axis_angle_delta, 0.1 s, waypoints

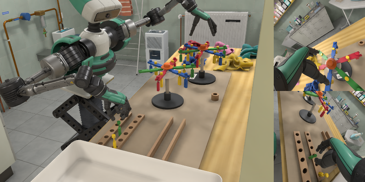R 387 -383 103, 0 0 -100, 71 70 0, 22, tips 15 29 124, 24 65 125, 6 65 125, -10 40 66, -21 39 60. L 562 274 266, 0 -1 -100, -98 -18 0, 96, tips 15 12 123, 21 -106 124, 4 -106 125, -13 -107 122, -28 -104 102. Base. Camera 851 -1135 640, -40 80 -44, 91 42 -7

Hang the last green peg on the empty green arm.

right position: 0.0 0.1 -1.8; rotation: 0.56 0.80 -0.22 0.3; gripper: 2.2; thumb: 0.0 0.0 0.0; index: 0.0 0.0 0.0; middle: 0.0 0.0 0.0; ring: 0.0 0.0 -0.1; little: 0.0 0.0 0.0
left position: 0.0 0.0 0.0; rotation: 0.15 -0.05 -0.99 0.5
base: 0.1 -0.1 0.0
